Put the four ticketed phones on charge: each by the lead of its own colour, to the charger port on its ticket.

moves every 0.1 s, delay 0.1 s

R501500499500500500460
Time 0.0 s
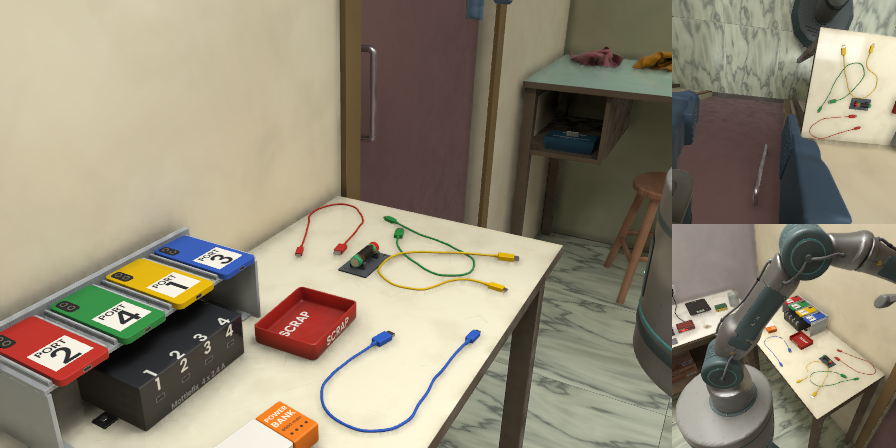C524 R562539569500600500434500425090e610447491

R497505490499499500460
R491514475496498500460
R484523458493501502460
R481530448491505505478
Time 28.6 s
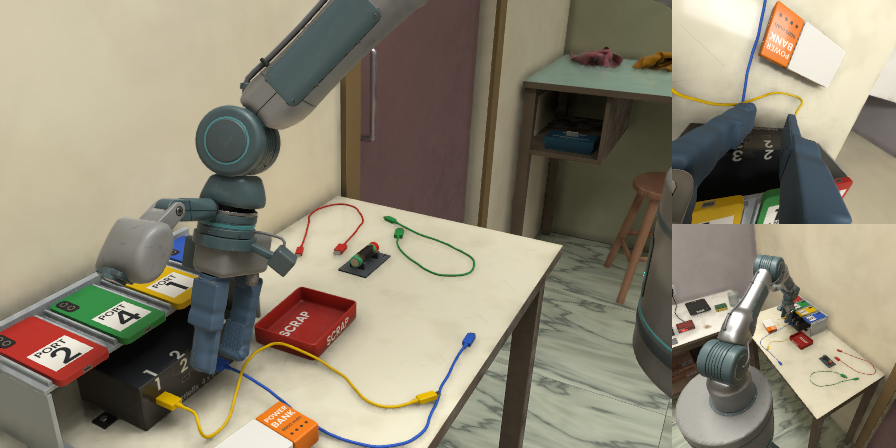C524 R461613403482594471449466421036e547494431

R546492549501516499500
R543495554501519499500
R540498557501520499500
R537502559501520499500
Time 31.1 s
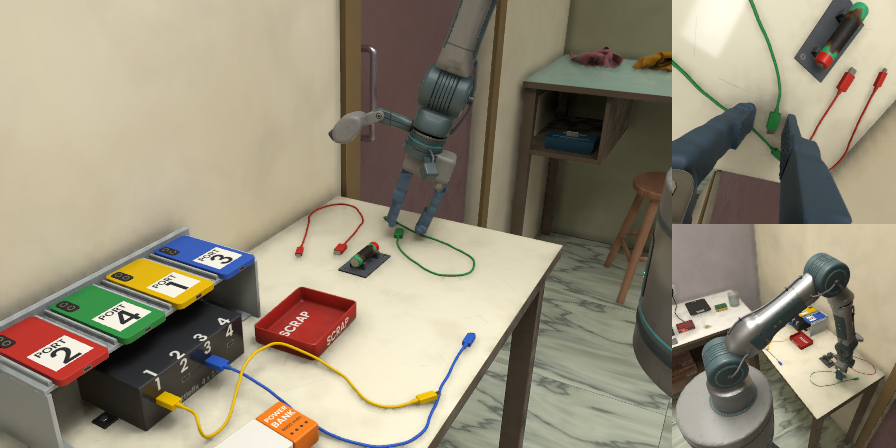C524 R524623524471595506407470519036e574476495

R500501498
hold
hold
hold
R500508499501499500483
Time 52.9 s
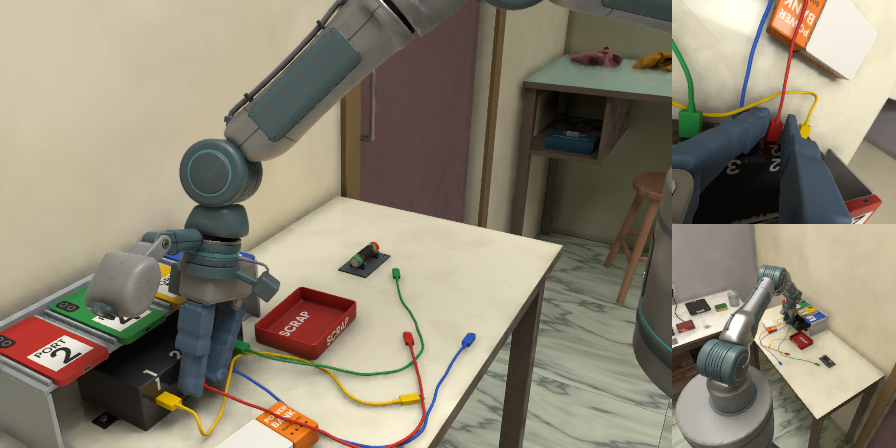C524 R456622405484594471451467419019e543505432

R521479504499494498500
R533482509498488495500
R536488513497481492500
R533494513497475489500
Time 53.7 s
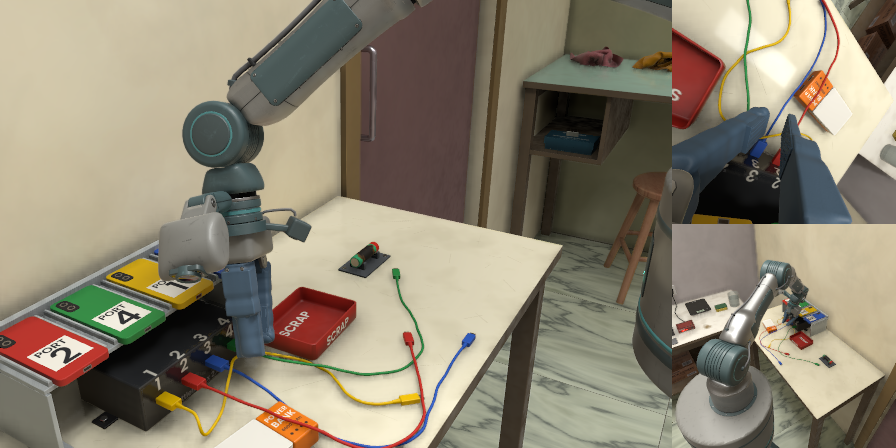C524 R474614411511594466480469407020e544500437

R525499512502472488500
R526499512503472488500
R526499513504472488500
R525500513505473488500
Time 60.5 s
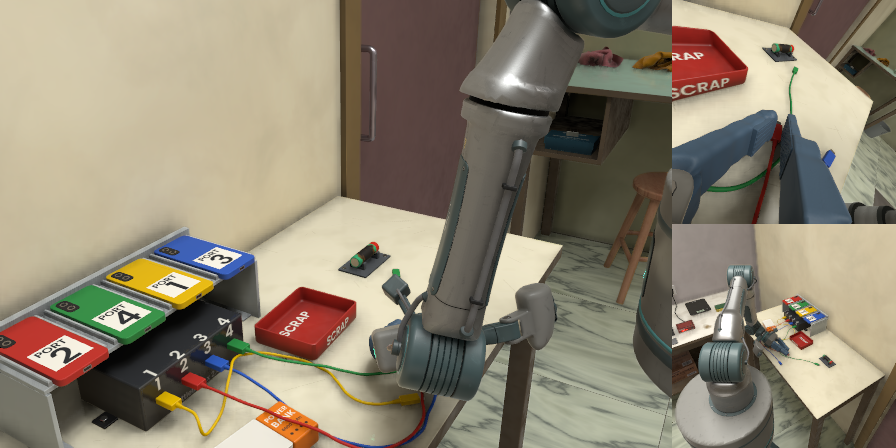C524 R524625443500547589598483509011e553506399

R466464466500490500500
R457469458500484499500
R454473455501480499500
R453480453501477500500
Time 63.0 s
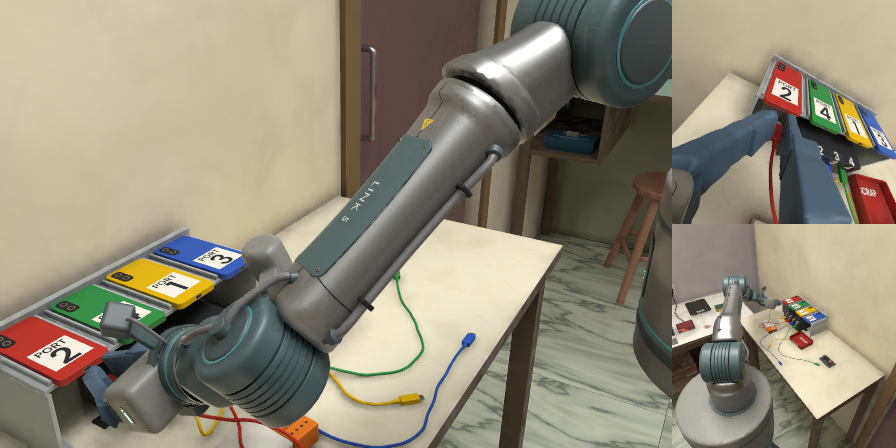C524 R441601387431545556553479582011e554520391

R497500505499501500500
R497500504
R497501505
R497501504500500501500
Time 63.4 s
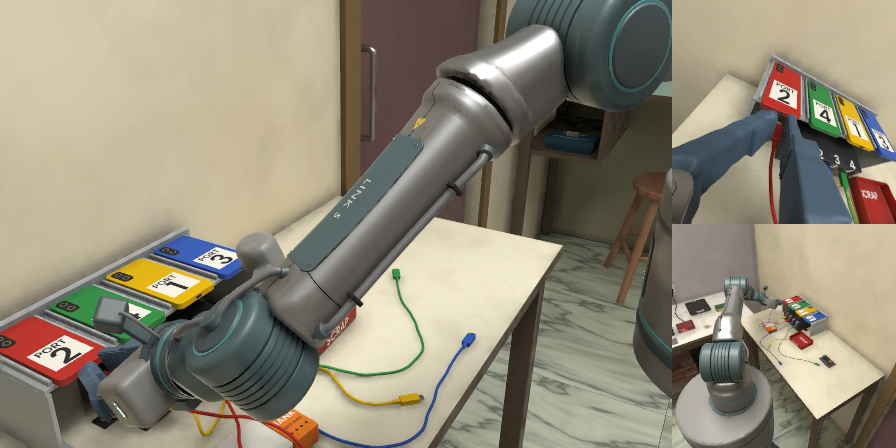C524 R439601389431546556553479582011e553521392

R497501505
R497500504
R496500504
R496499503
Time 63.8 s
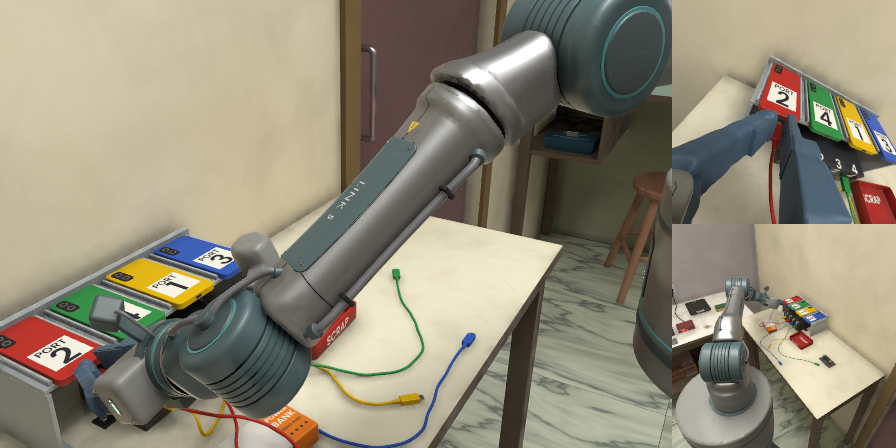C524 R437601391431545556554480582011e552522393

R496500504
R496499504
R495500504
R501500500
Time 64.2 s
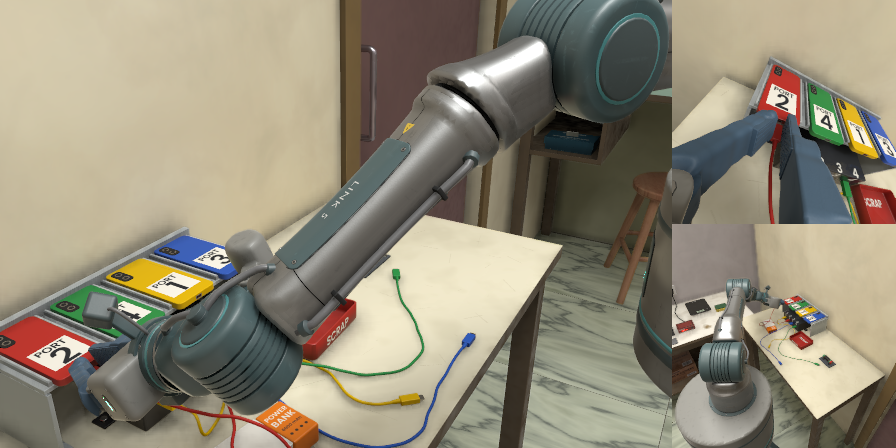C524 R436601391431546556554480582011e552523393

hold
hold
hold
hold
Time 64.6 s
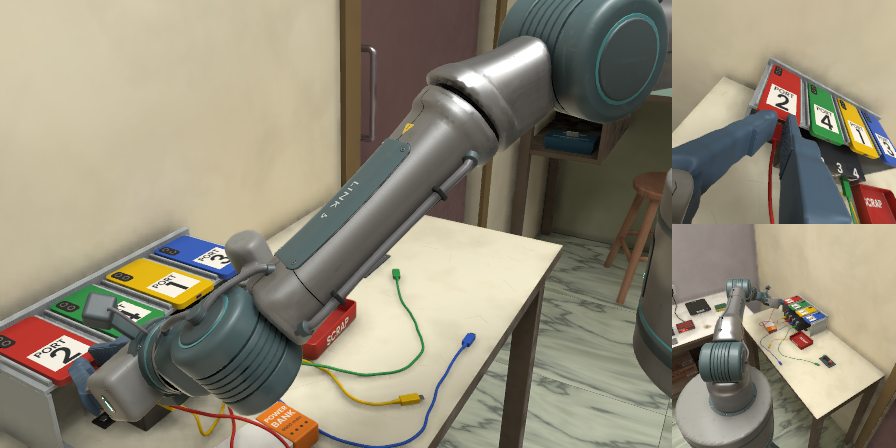C524 R436601391431545556554480582011e552523393

hold
R500499502
R498499503
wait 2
R500500502501501500500
R500500502503500499500
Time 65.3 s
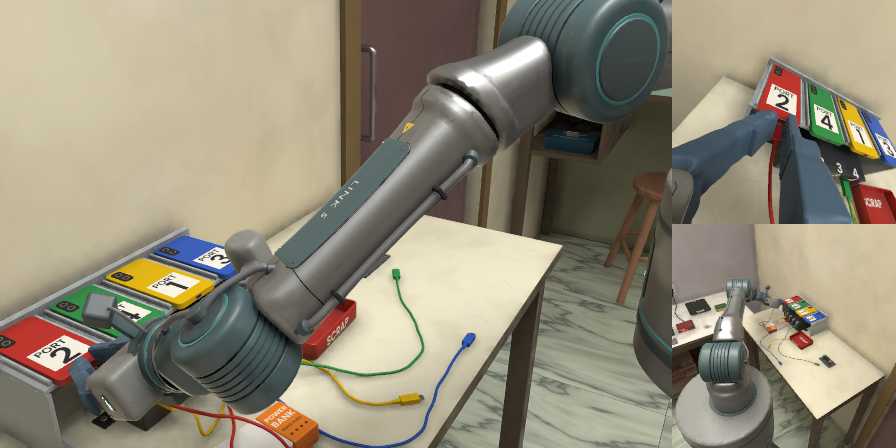C524 R436601391431546556553480582011e552523393

R499500502503500499500
R497500504
hold
hold
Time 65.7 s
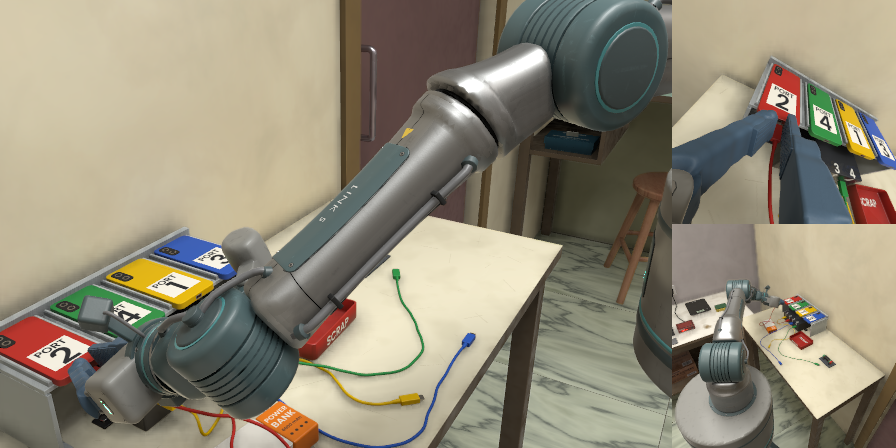C524 R436601391432545558553476581011e552525393

R499500503502500499500
R500500502504500499500
R498500503503500499500
R496500505
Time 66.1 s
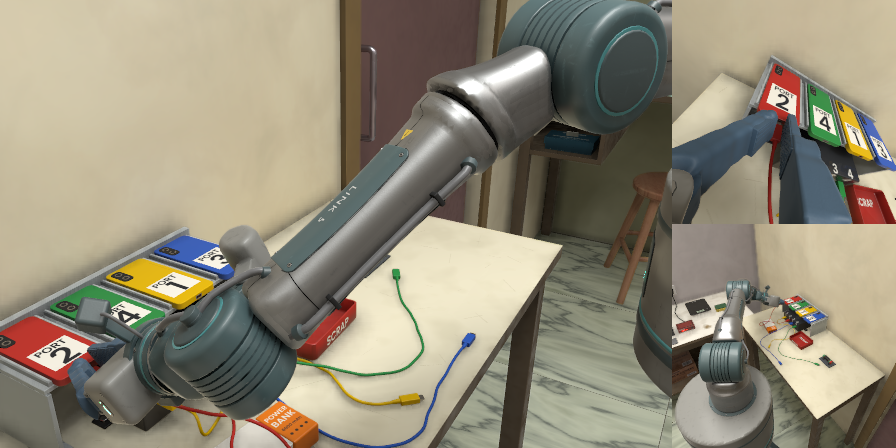C524 R436601391433545559553474581011e552526393

hold
hold
R498501504495501505500
R501501503490501507500
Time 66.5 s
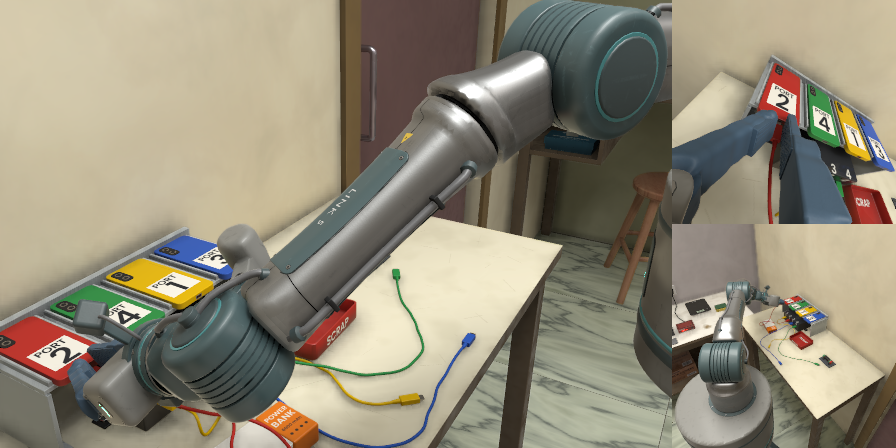C524 R436601391433545559552473581011e552527393

R499501505492500506500
R495501506
R495501506
hold
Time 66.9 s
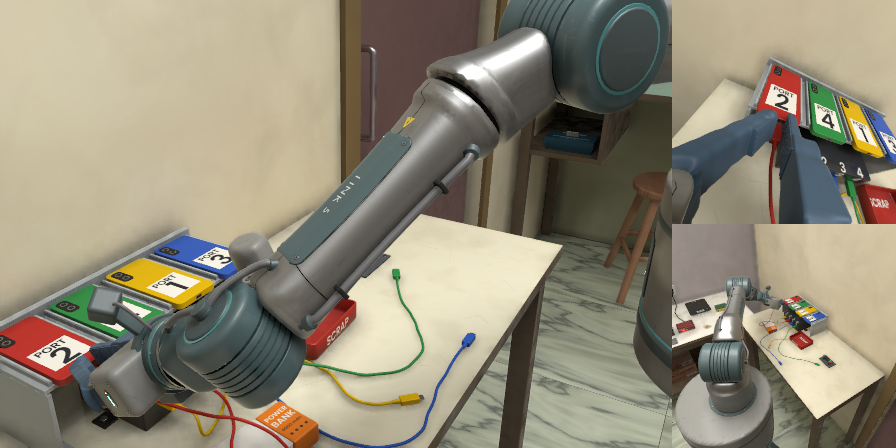C524 R436601392430546555554484583011e552522394

R495500506
hold
hold
R498500504498501498500
R500500504497501496500
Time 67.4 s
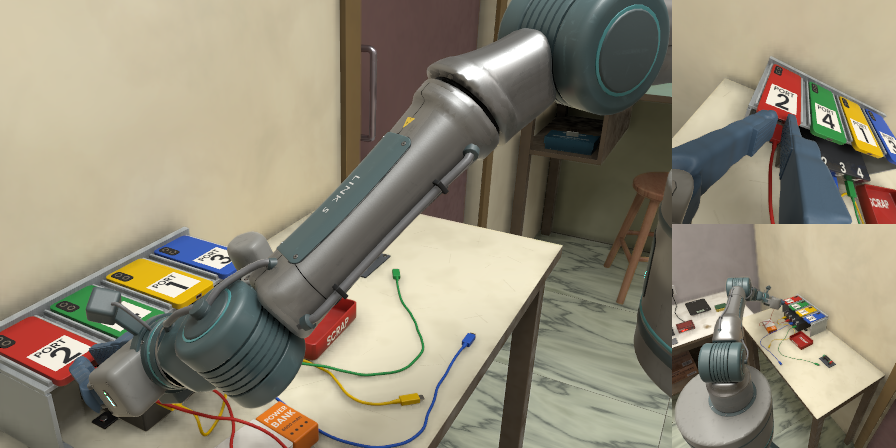C524 R436601391430547555554483583011e552522394

R497500505497500497500
R494501507
R493501507
R493501507
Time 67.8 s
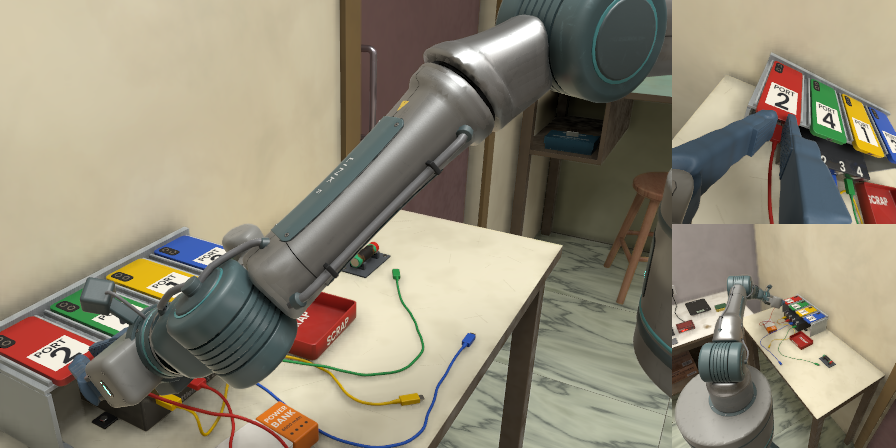C524 R436601392433552553553484583011e551520395

hold
hold
R498501505504501506500
R501502503506501510500
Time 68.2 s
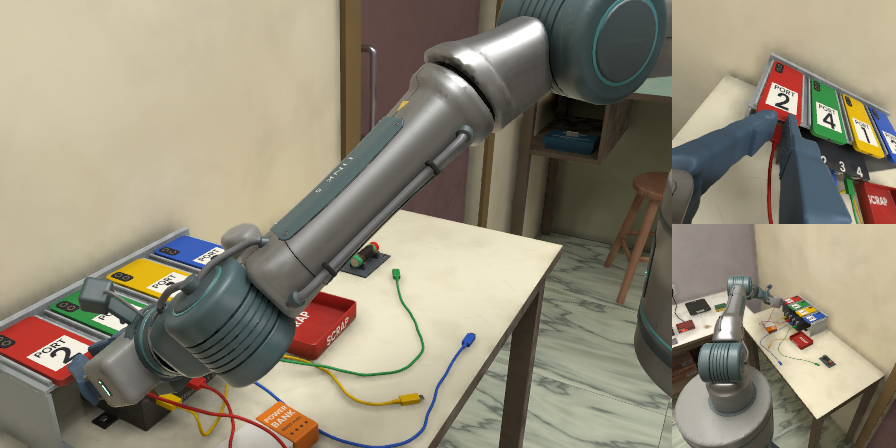C524 R435601392433552553553484583010e551520395

R498503504505501509500
R494502507
R493499507
hold
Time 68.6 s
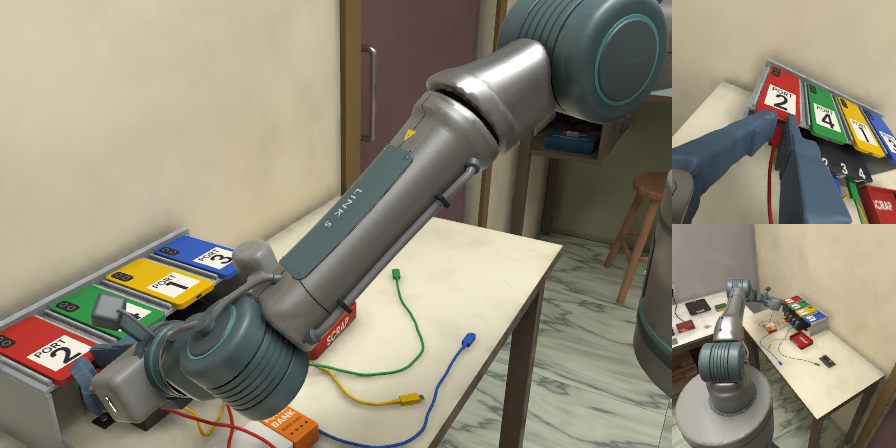C524 R435602392429543556555484582011e552524394

hold
hold
R497500504501500501500
R496500505
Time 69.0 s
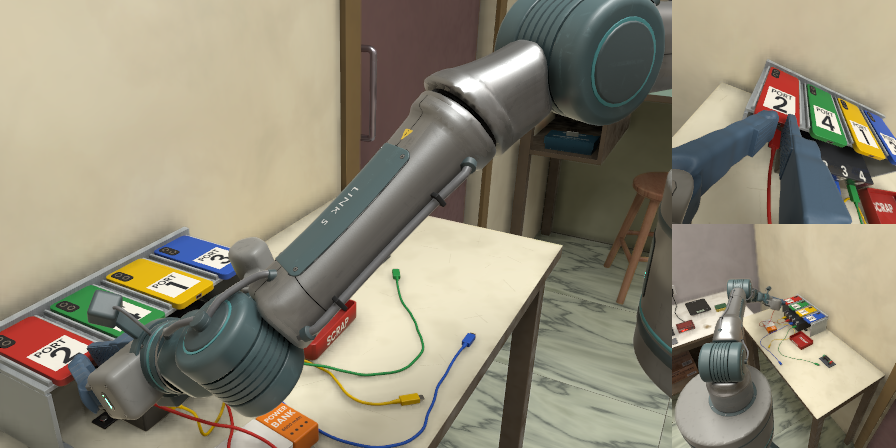C524 R435602393429543556555484582009e551524394

R496501504
hold
hold
hold
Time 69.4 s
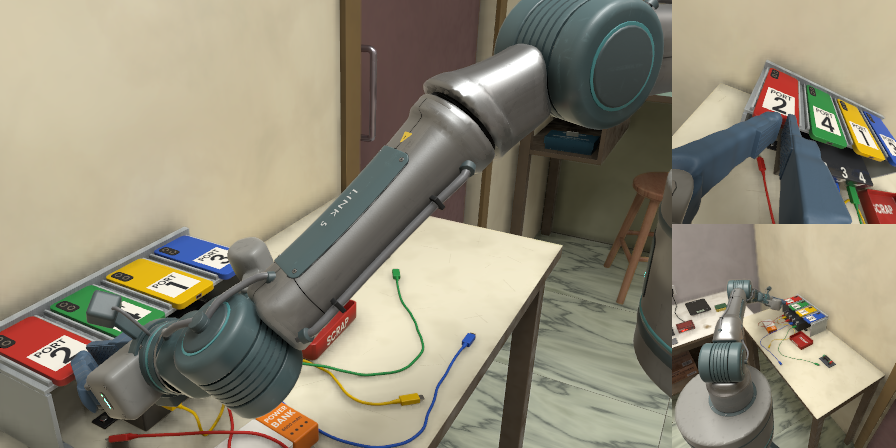C524 R434602393429542556555484582005e551525394

R500500501500500500500
hold
hold
hold
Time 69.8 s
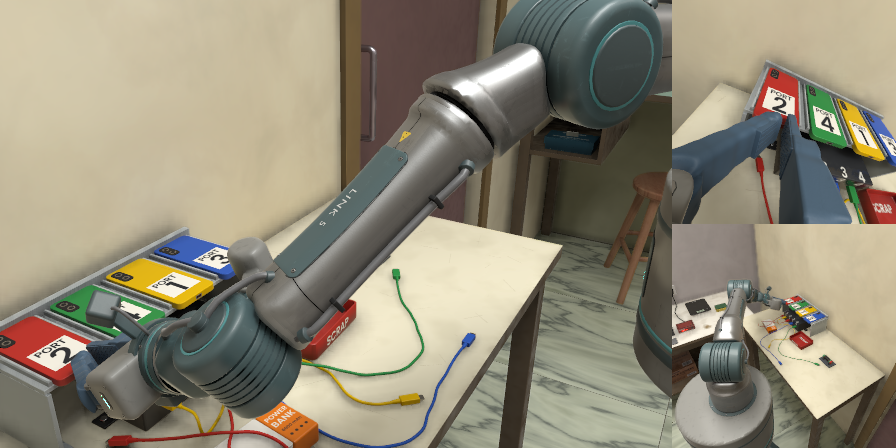C524 R434602393429543557555484582005e551525394

hold
hold
hold
hold
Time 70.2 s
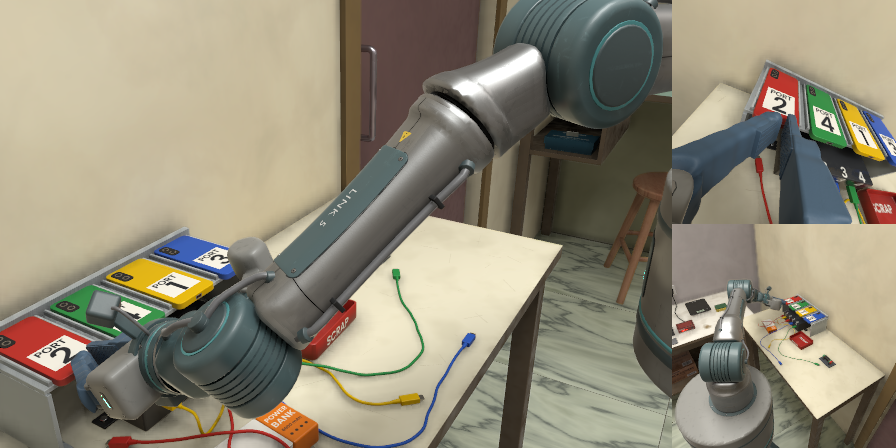C524 R434602393429542556555484582005e551525394

R500500501
R500500501501499501500
hold
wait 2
R511501495
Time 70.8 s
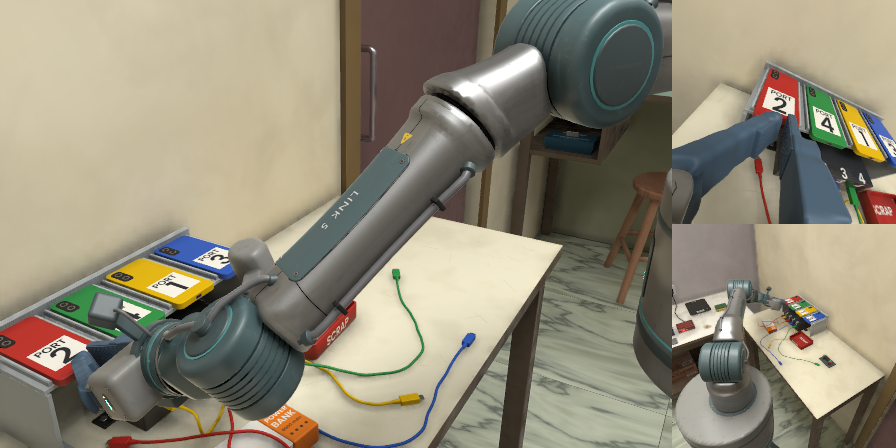C524 R434602393428541556555483582005e551525394

R521504490499499500515
R525515488499492498500
R520526495498485495500
R509537503497478493500
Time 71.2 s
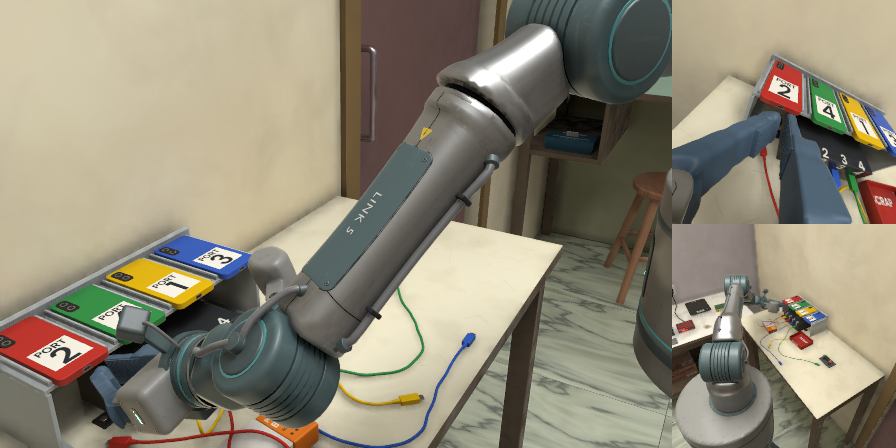C524 R440604390427542553552484584007e553519392

R498538508497476492500
R490534509498482493500
R487524507499490496500
R490512503
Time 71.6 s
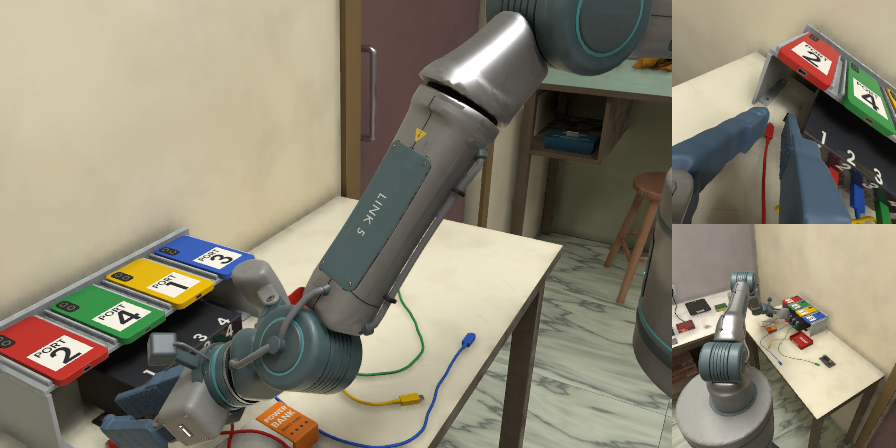C524 R439619392419551528523483596020e550515399

hold
hold
hold
R501500501500499500500
R501501501500500500500
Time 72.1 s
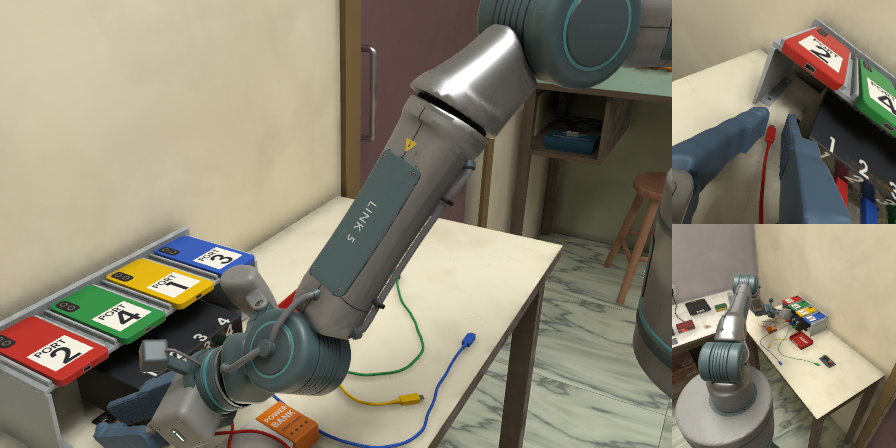C524 R437621393419552527521483596020e549518401

R500506501500501500500
R499512499500503500500
R500514500
R501510500
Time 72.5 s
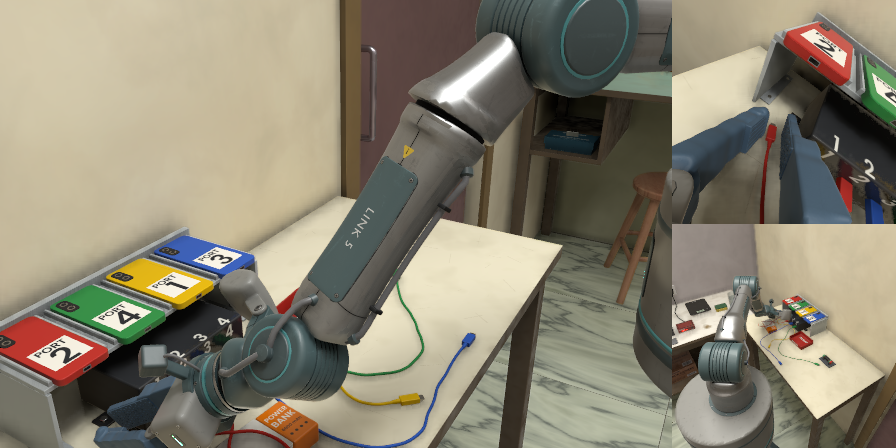C524 R437623393419552527521483596020e548521401

R501505500
hold
hold
hold
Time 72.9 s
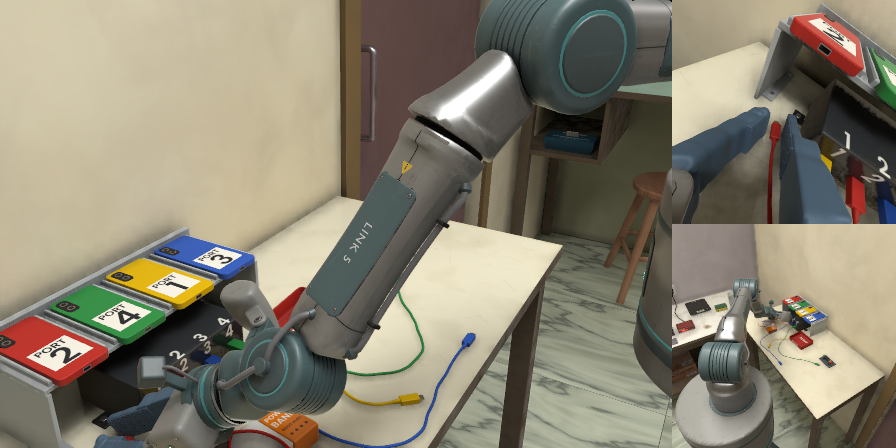C524 R437626393419552528523483596019e548523401

R501503501500500499495
hold
R501504501
hold
hold
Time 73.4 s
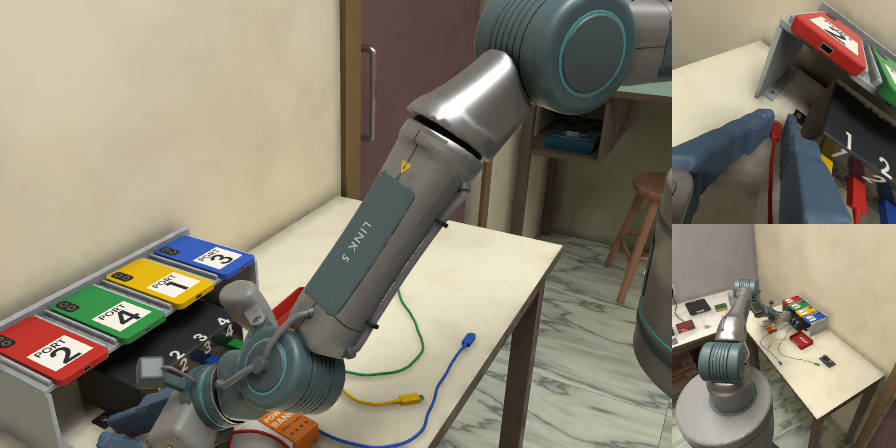C524 R437626393420553528523483596014e548523401

hold
R502503501500500500494
hold
hold
hold
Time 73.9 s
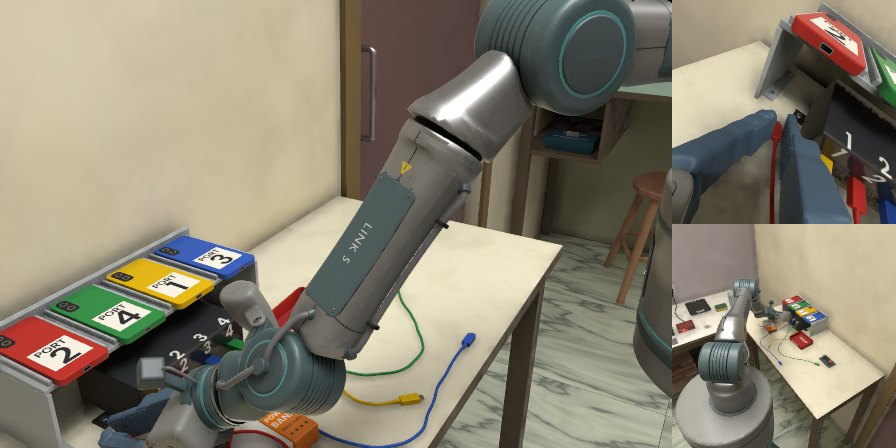C524 R437626393420552528523483596011e548524401

R501503501500500500496
hold
hold
hold
R506492498
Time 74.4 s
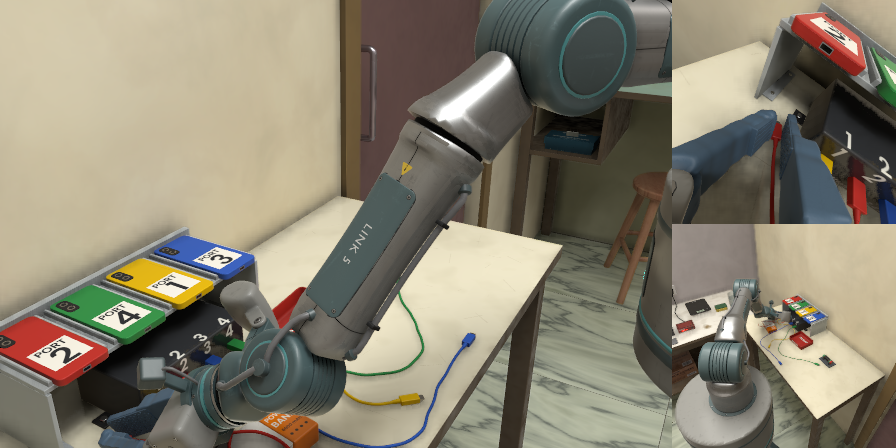C524 R437626393419552528523483596011e548524401

R511481495500502501500
R516466491501509506500
R518461489502516511500
R514458488504520515500
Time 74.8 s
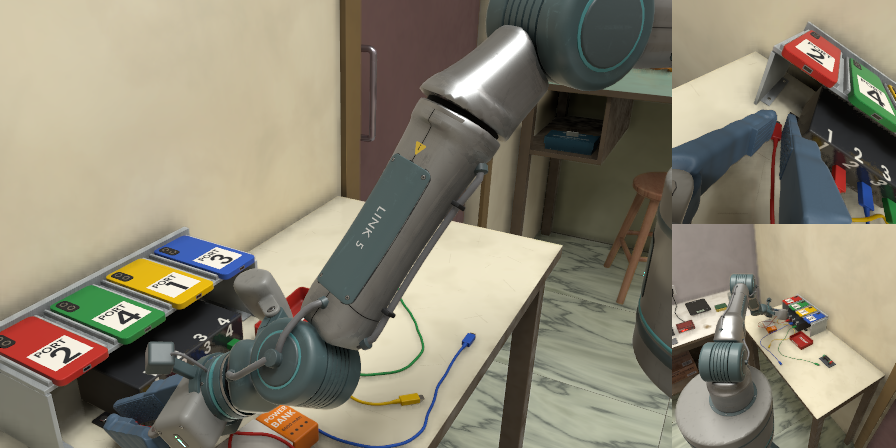C524 R441617390419548534530484594011e550518398

R508460490504520514500
R501468495503514509500
R496476500502507505500
R496487503
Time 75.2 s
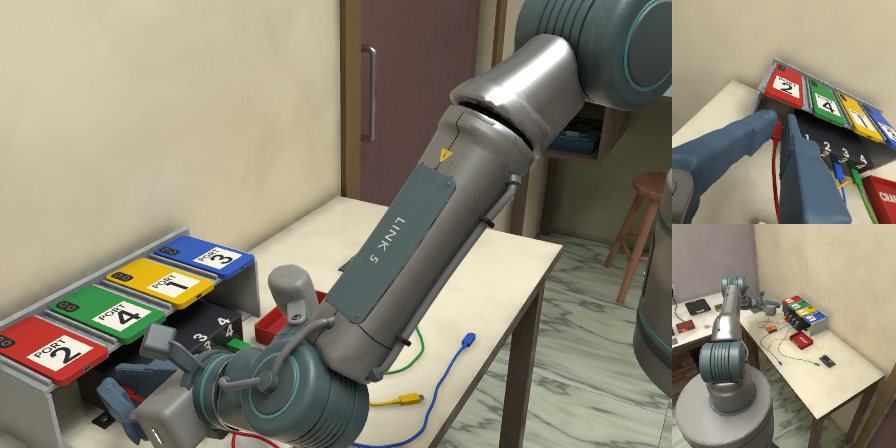C524 R443604387423535553552487584011e555520390

hold
hold
R501500501
R499500502500501500500
R497500503500502500500
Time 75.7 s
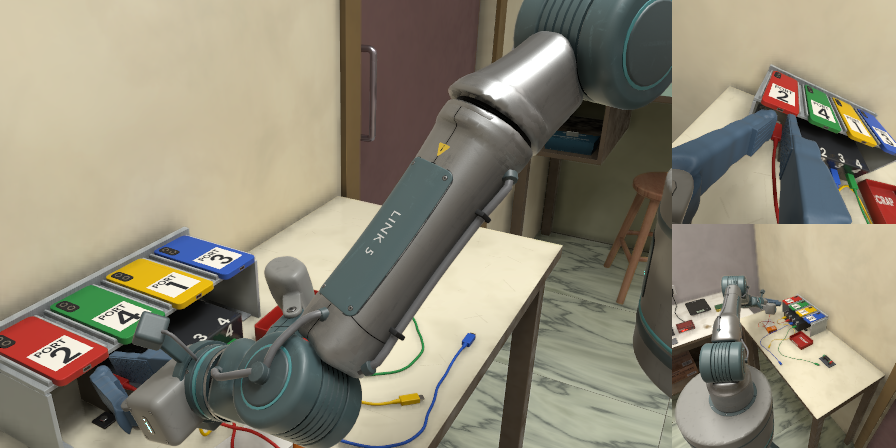C524 R442601388423533555554487583011e555520390

R496500503
R496500503499502501500
R496500504
R496500504500502500500
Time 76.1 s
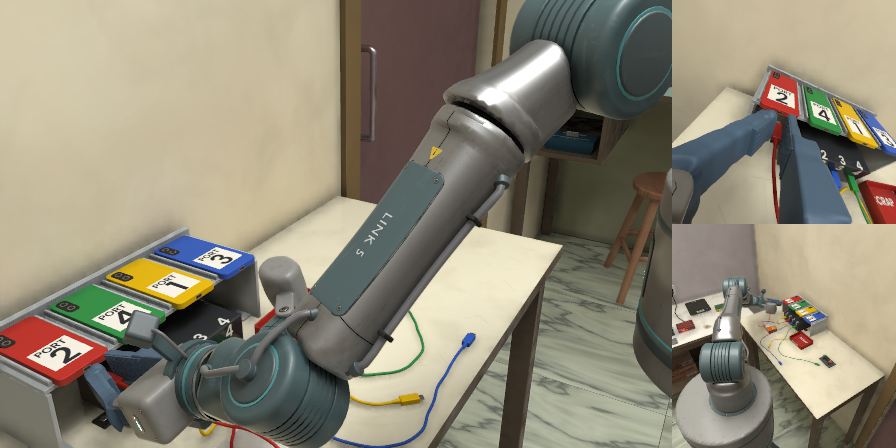C524 R440601389424533556556487582011e554522390

R496499504500502500500
R496499503
R496500503
R496500503
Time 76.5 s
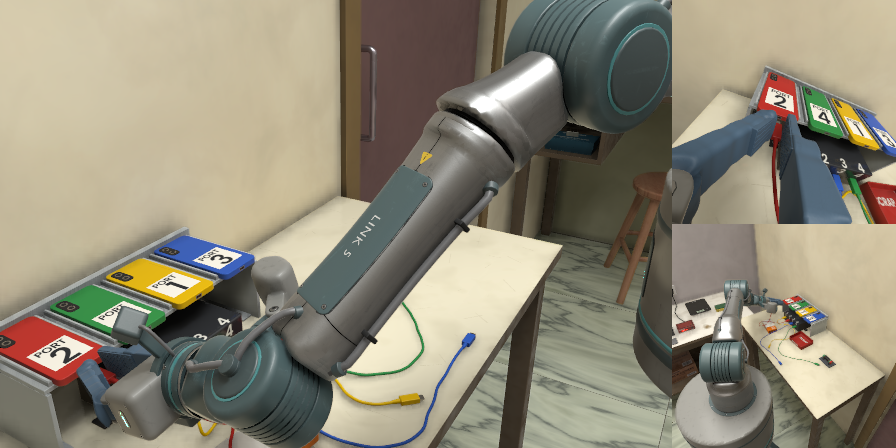C524 R438601390426533558558487581011e553525391

R496500503
R496499503
R497500503
R498500503
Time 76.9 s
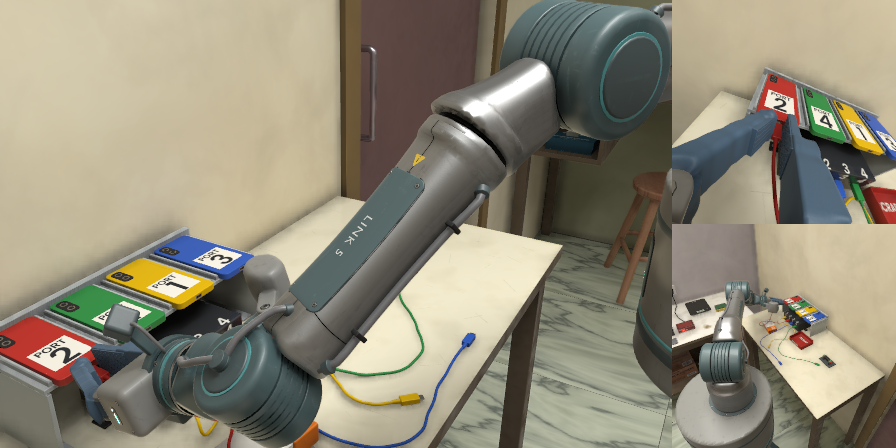C524 R436601391426533558558487581011e553527392

hold
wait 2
R501500501500500500510
R501500500500500500509
R501500501
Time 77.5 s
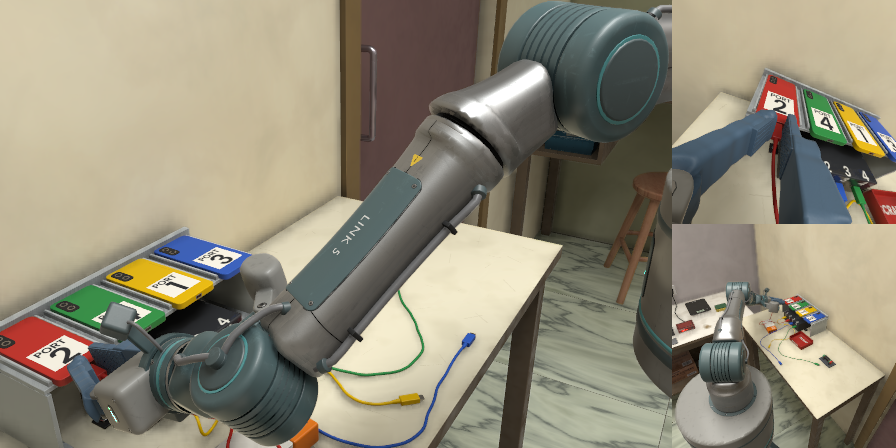C524 R435601392426533558557488581011e552527392

R502498501
R505491500
R510482499
R525481502499504498500
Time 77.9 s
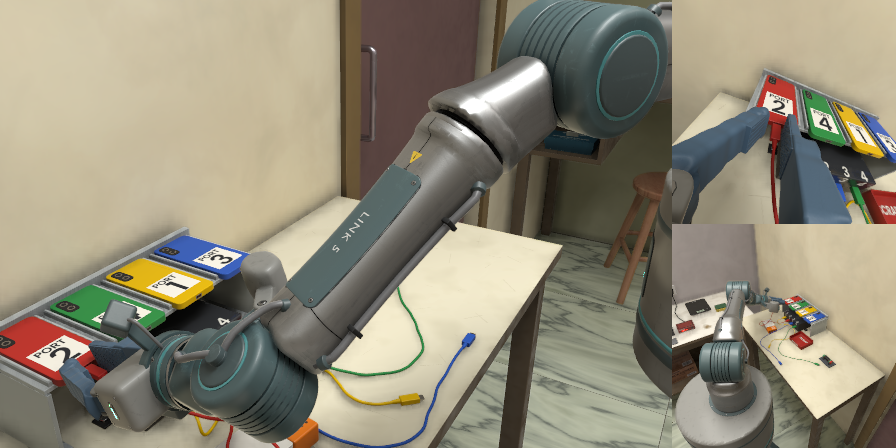C524 R435600392426533558558487581020e552525392

R540485507497509496500
R547493509492516497500
R545498511488522501500
R540502511486526503500
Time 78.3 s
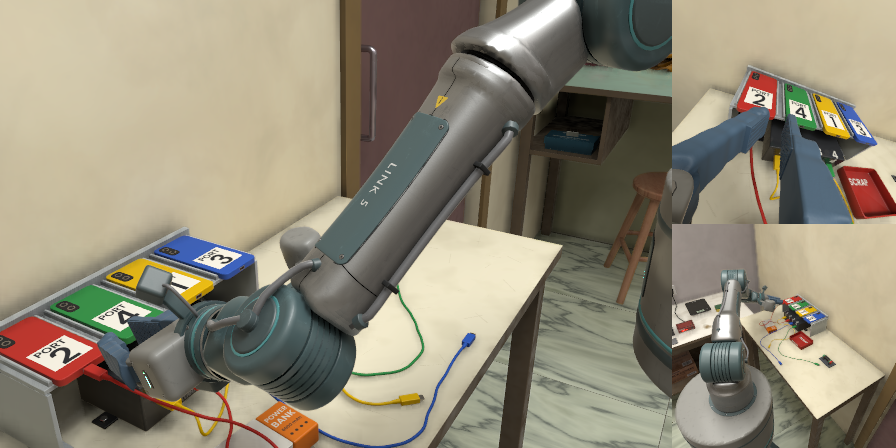C524 R448594394433538564565490575020e556511391

R536502509486527504500
R535502508486528504500
R535503508487528504500
R535502508488528503500
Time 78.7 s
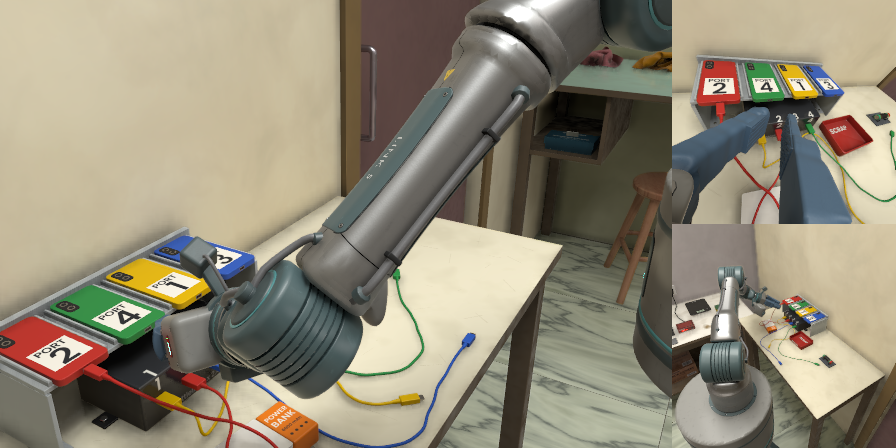C524 R462594398456549575587506548020e557508390

R535502507488528503500
R534502507489529502500
R534503507489529501500
R534504507490530499500
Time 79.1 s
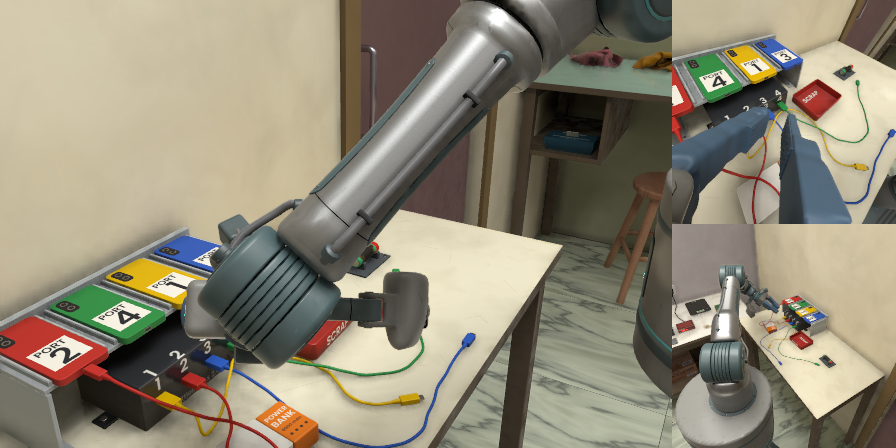C524 R476595401483560578598515511020e556507391

R534504506491530499500
R534507505492530497500
R534509505493529496500
R533511504493529494500
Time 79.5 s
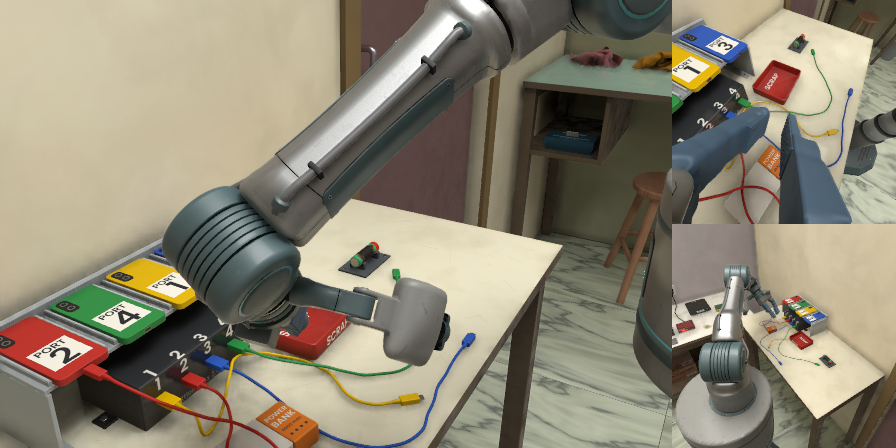C524 R487596403510568572596513475020e554507396

R532511504494530493500
R531513503494530492500
R530514503495529490500
R529515503496528488500
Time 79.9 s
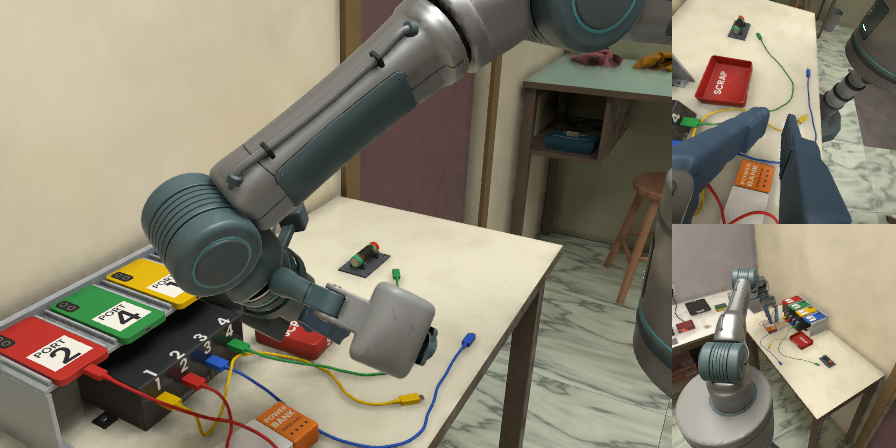C524 R501601405545572553575501434020e549511403

R530517503497527487500
R533520504498526485500
R536523504499523484500
R531527505500515486500
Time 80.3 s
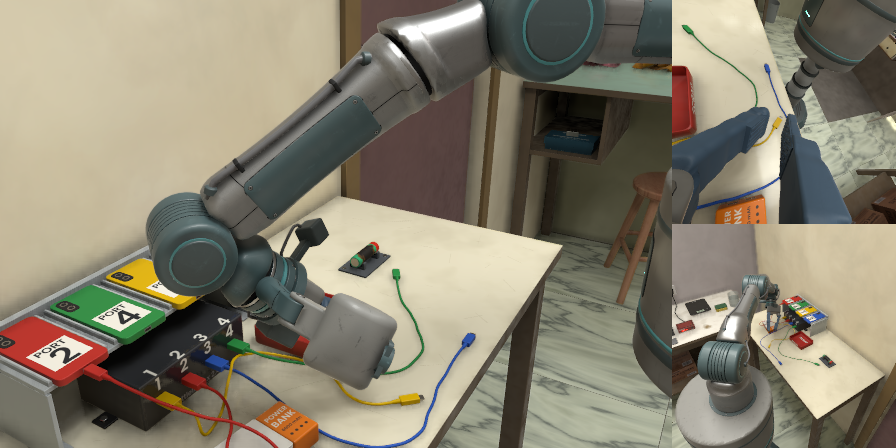C524 R512607406572563528545487412020e544520412

R524527504500507490500
R513518502500502495500
R506507501
hold
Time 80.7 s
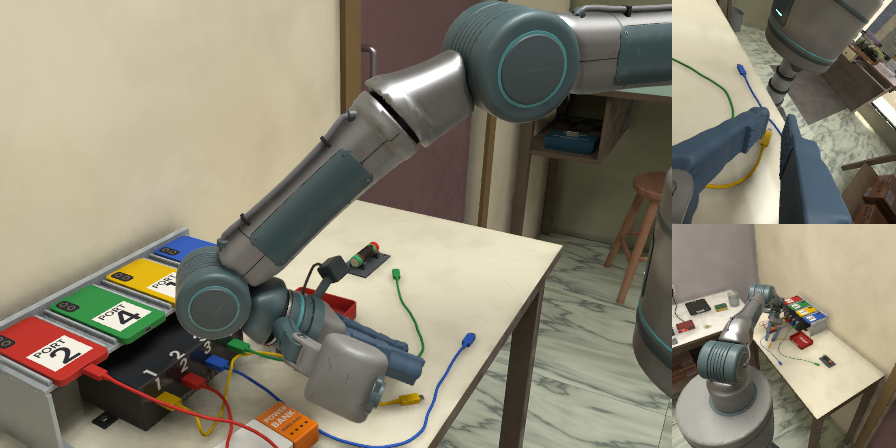C524 R522617408584551517530482406020e542530416

hold
hold
R502509501500503500500
R504517501500506500500
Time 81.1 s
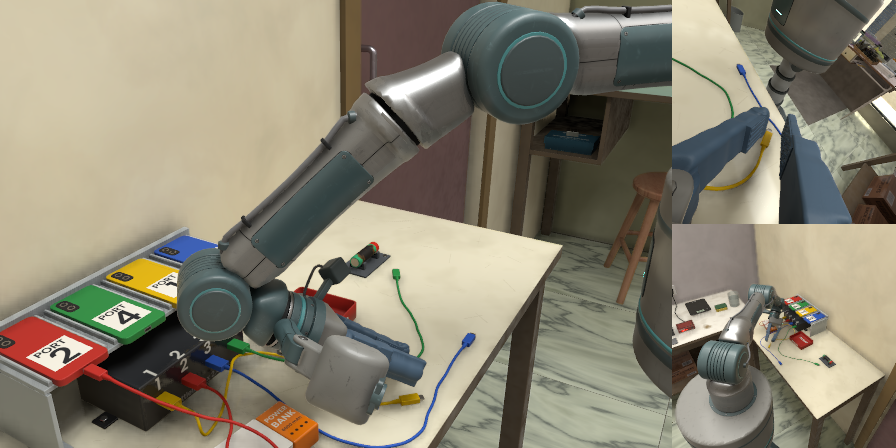C524 R522617408584551517530482406020e542530416

R505521502500507500500
R503517500500505500500
R502514500
R502511500
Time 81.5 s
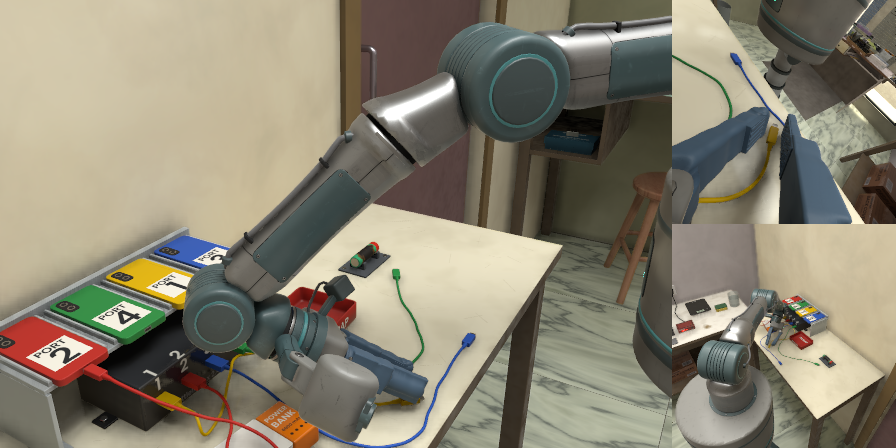C524 R523625408586551510522482404020e542535419

R502506500500500501500
hold
hold
R502503500499500500495
